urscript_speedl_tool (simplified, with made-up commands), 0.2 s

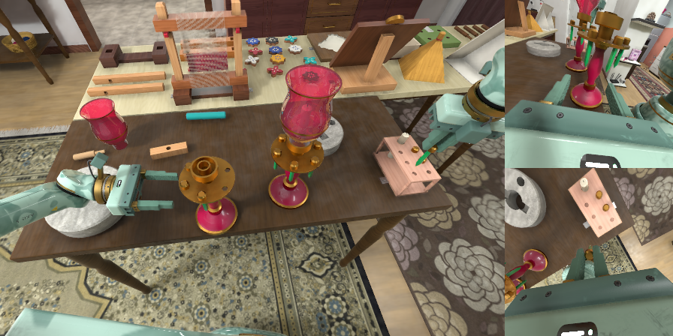R 387 385 349, 2 98 19, 97 2 -23, 16. L -191 488 299, 99 11 5, 5 0 -100, 66. Base. Camera 599, 0 80 60, 100 0 0

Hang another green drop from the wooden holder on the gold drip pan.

right: speedl(in_tool([-0.111, -0.189, -0.085, 0.00, 0.00, 0.00]), a=5)
right: rq_move(255)
left: speedl(in_tool([0.000, 0.000, 0.000, 0.00, 0.00, 0.00]), a=5)
left: rq_move(102)
set_base([0.000, 0.000, 0.00])
